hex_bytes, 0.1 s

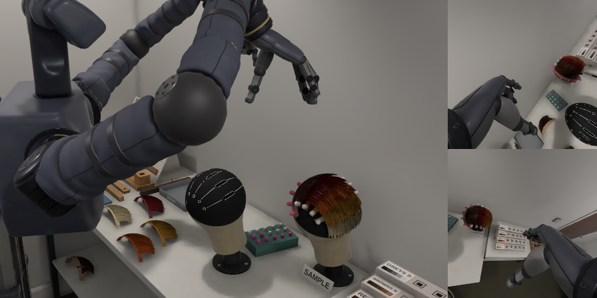R 115 231 896, 0 100 0, 98 0 21, 96, tips 15 -12 123, 21 106 124, 4 106 125, -13 107 122, -28 104 102. L 48 249 1347, -4 100 -2, -96 -5 -27, 63, tips 15 6 124, 15 -101 125, 6 -44 75, -10 -40 66, -21 -39 60. Base. Camera 849, 1 36 93, 100 -3 0

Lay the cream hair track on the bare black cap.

80080080080080080000080080080080080080080080080080080080080080080077D8668F27D47F87BB582800800800800800800800800800800800800800800800800800800
